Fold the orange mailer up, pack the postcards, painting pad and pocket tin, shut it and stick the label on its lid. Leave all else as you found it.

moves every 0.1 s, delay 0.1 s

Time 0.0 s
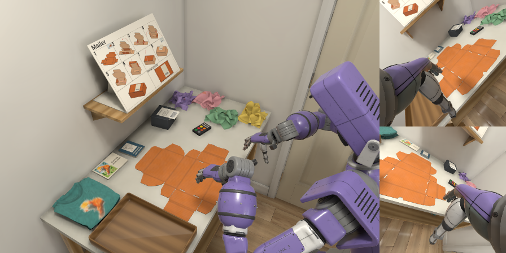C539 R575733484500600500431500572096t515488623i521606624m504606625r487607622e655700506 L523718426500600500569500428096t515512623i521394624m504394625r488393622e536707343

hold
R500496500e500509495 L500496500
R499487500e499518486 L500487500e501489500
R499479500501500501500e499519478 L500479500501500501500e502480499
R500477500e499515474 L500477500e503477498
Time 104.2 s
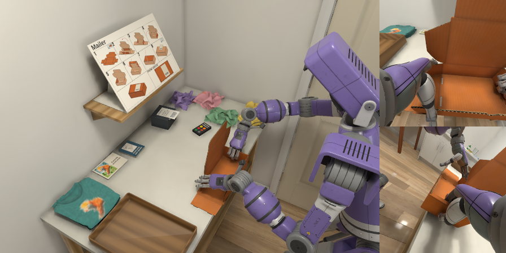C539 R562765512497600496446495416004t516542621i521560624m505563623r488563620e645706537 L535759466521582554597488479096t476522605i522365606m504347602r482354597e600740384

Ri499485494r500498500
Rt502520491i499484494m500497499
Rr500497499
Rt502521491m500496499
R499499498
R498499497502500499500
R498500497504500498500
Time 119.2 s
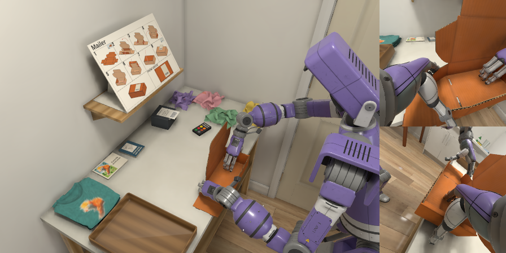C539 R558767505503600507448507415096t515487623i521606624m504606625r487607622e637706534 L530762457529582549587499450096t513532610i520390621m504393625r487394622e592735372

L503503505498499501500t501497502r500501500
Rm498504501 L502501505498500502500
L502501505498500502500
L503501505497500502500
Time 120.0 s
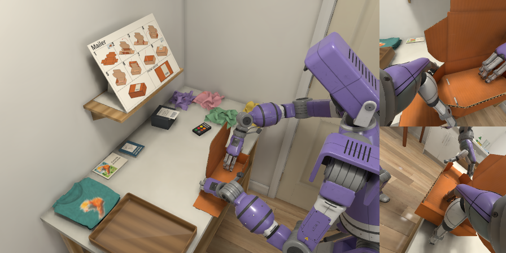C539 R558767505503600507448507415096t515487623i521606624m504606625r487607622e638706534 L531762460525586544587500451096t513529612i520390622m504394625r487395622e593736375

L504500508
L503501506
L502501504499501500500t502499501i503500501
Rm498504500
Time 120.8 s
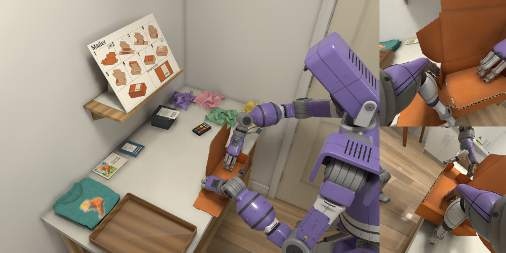C539 R558767505503600507448508415096t515487623i521606624m504606625r487607622e637706534 L532762461523588541587500451096t514528613i518393623m504396626r487397622e593737377

Rm498504501 L495502494504501497500
L496502493503500497500
L496502494503500498500
L497501497
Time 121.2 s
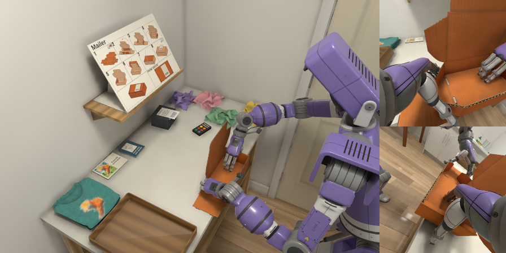C539 R558767505503600507448507415096t515487623i521606624m504607625r487607622e638706534 L531763459526585546587499451096t515527614i520393623m504397626r487397622e593736374

L498501499t501499501
hold
Lr500501500
hold
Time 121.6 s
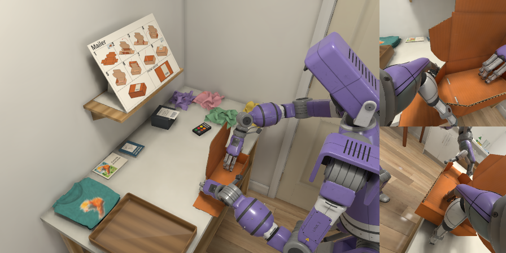C539 R558767505503600507448507415096t515487623i521606624m504606625r487607622e638706534 L531763459527584547587500451096t515526615i520394624m504397626r487397622e593736373

hold
Li500502501
L499500500
hold
Lm500501500
hold
Rm499504500 Lt500499501
Lr500501500
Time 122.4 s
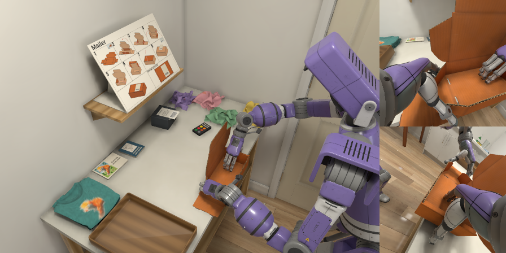C539 R558767505503600507448507415096t515487623i521606624m504606625r487607622e638706534 L531763458527584547587500451096t515526615i520395624m504398626r487398622e593736373

hold
L500500501t500499501
Rm498504500 L500500502499500500500t500498501i501502501m500501500
hold
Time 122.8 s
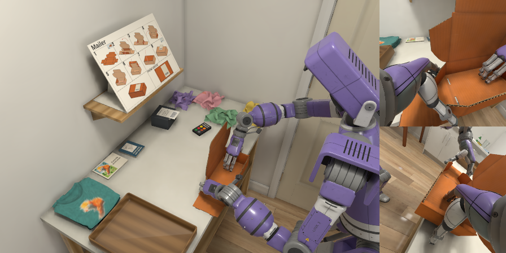C539 R558767505503600507448507415096t515487623i521606624m504607625r487607622e638706534 L531763458527584547587500451096t515525616i520395624m504398626r488399622e593736373

L501501502499500501500r500501500
L501501503499500501500
L501500503498500500500t501498501i500502501m500501500r500502500
Lr500501500
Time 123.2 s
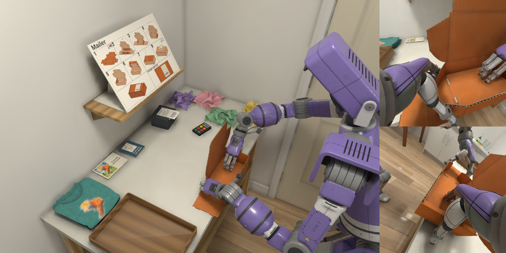C539 R558767505503600507448507415096t515487623i521606624m504607625r487607622e637706534 L531763459526585546587500451096t515524616i521396625m504398626r488400622e593736374

hold
L500501501
hold
Rm498503501
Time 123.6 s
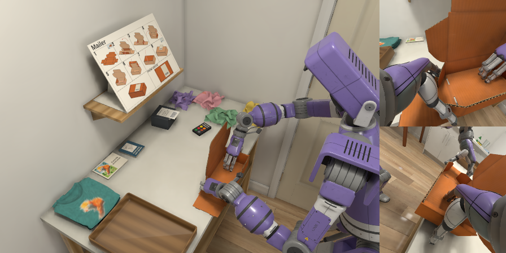C539 R558767505503600507448507415096t515487623i521606624m504607625r487607622e637706534 L531762459526585545587499451096t515523617i520397625m504399626r488400622e593736374

hold
Lt490492504i502495498m500511500r500510501
Lt490489505i502497499m500514500r499514501
Lt494491504i501498500m500514500r500514501
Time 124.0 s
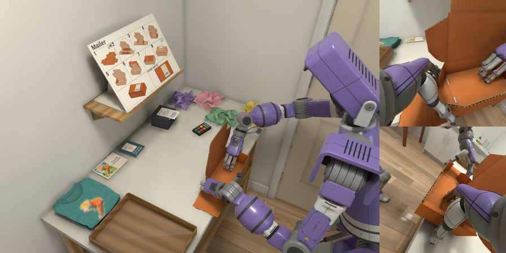C539 R558767505503600507448507415096t515487623i521606624m504606625r487607622e637706534 L531762459526585545587499451096t509519619i521396625m504406626r488406622e593736374

Lt503498501i501500500m500512500r500512500
Lt507502499i501501500m500511499r500509499
Lt497497501i501498500m500512499
Lt491493501m500512498
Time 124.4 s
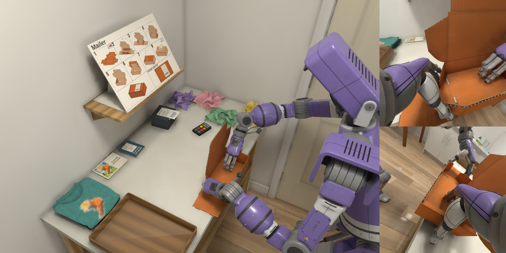C539 R558767505503600507448507415096t515487623i521606624m504606625r487607622e637706534 L531763459526585545587499451092t510516620i521396625m504421625r487422622e593736374

hold
hold
hold
hold
hold
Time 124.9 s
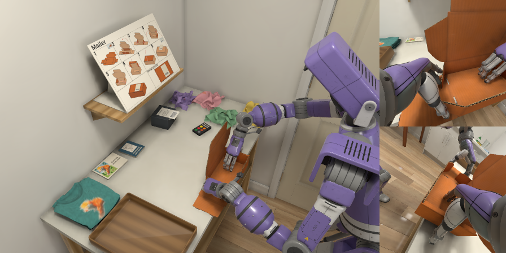C539 R558767505503600507448507415096t515487623i521606624m504606625r487607622e637706534 L531762459526585545587499451081t500509622i522395625m504430624r487423622e593736374

hold
hold
L498501500
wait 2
Rm499504500
hold
L497502497
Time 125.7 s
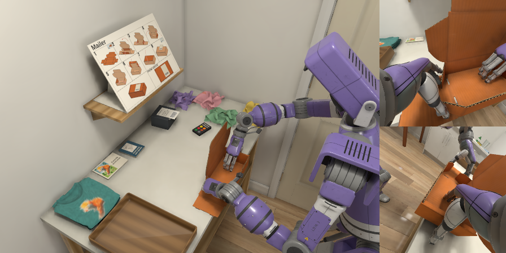C539 R558767505503600507448507415096t515487623i521606624m504606625r487607622e637706534 L531763459526585545587499451081t500509622i522395625m504430624r487423622e592736374

L495502492
L493503489t499498500m500491501
Rm498503501 L492503489t497495500m500487502
L495503493t495494500m500487502
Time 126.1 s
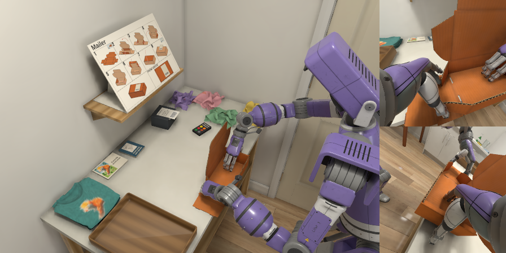C539 R558767505503600507448507415096t515487623i521606624m504607625r487607622e637706534 L529763456526585545587499451083t500508622i522395625m504425625r487423622e592735373

Lt495494500m500498501
L499501499t497495500m500504500
Lt498495500m500506499
Lt498495500
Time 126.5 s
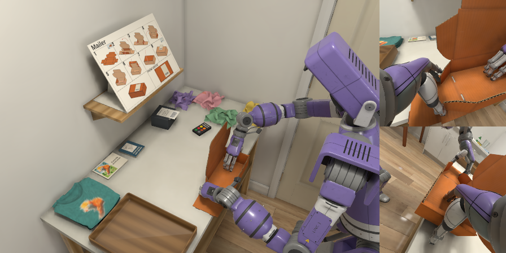C539 R558767505503600507448507415096t515487623i521606624m504606625r487607622e637706534 L528764455526585545587499451079t495501621i522395625m504420626r487423622e592735371

Lt498494500
R499501500500500500500 Lt499494500
Lt499494500
R499501500 Lt500494500
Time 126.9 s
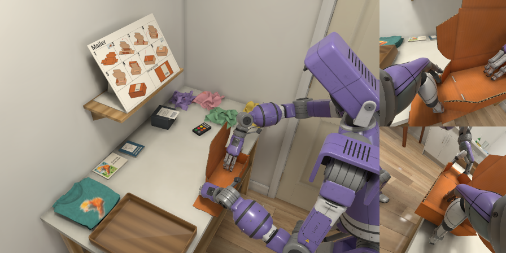C539 R558767505502600506448506415096t515487623i521606624m503609626r487607622e638706534 L528764454526585545587499451071t492495621i522395625m504423625r487423622e592735371

Rm501498500
hold
R501502500501500498500m502497500
R503505500503500497500 L501500500500500501500
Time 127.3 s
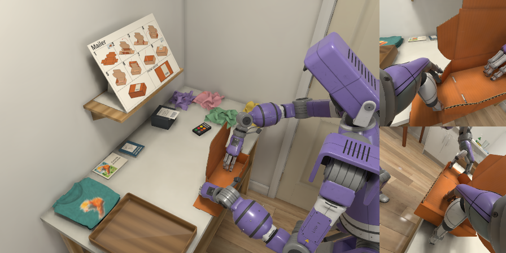C539 R558767505503600506448507415096t515487623i521606624m503609625r487607622e638706534 L528764455526585545587499451067t492491621i522395625m504423625r487423622e591735371

R503507500504500497500m501496500
R503507500503500497500m502495500
hold
R503507501m502494502
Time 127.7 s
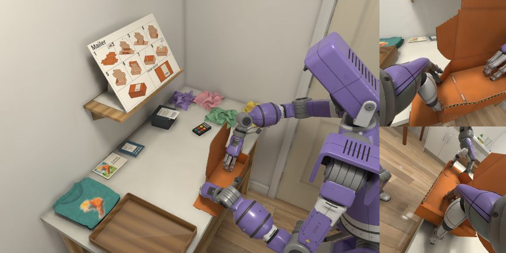C539 R558767505504600509448510415096t515487623i521606624m503610623r487607622e637705534 L528764454525586545587500451067t492490621i522395625m504423625r487423622e592735371

Rm502493503 L500500500
hold
Rt500501500m502492503
Rm502491503 L500500500
hold
Rt500499500m503491503
Rm503490503 L500500500
hold
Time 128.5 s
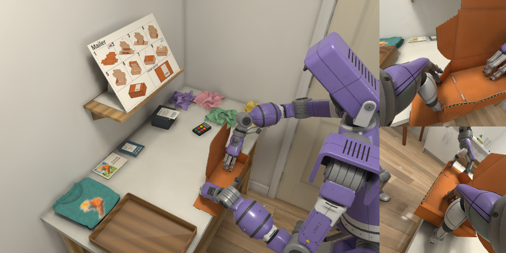C539 R558767505504600508448509415096t515488623i521606624m503609625r487607622e637705534 L529763454525586545587500451067t492490621i522395625m504423625r487423622e592735371

Rm503490502 Lt507500502i500497499m500499500r500499500
Rm502489502 Lt515491502i500502500
Li500507502
Rt500501500 Li500510502
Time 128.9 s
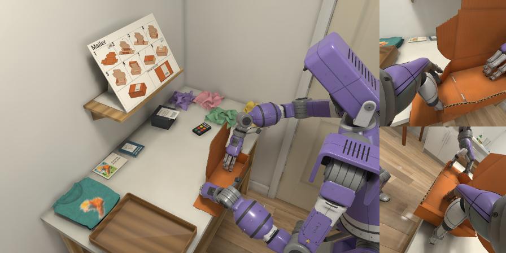C539 R557767505504600508448509415096t515487623i521606624m504608625r487607622e637705534 L529763454525586545587500451065t500489623i522395624m504422625r487422622e592735371

Rm503488502 Li500511502
Li500508501
Li500508500
Li500506500
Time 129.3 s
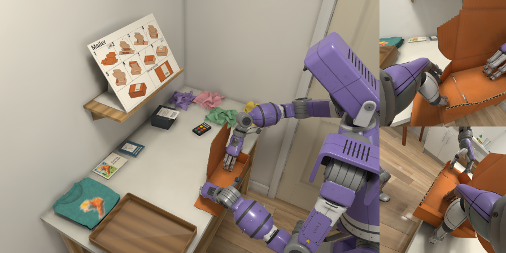C539 R558767505504600508448509415096t515488623i521606624m505606625r487607622e637706534 L529763454525586545587500451052t507482623i522408627m504422625r487422622e592735371

R504507502502500497500 Li499508500
Rm501490503 Li499510500
Li499510499
hold
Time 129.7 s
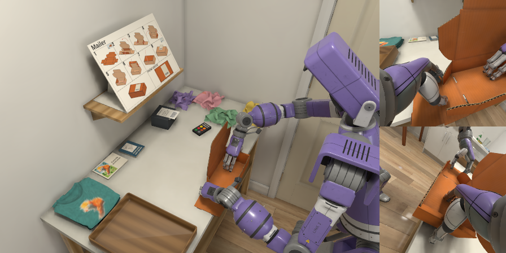C539 R558767505504600508447509415096t515488623i521606624m505605625r487607622e637706534 L529763454525586545587500451047t507481623i521417627m504422625r487422622e592735371

Rm500491502 Li500503499
Rm500492502 Li501500499
Li501498498
R503508502 Li502498498
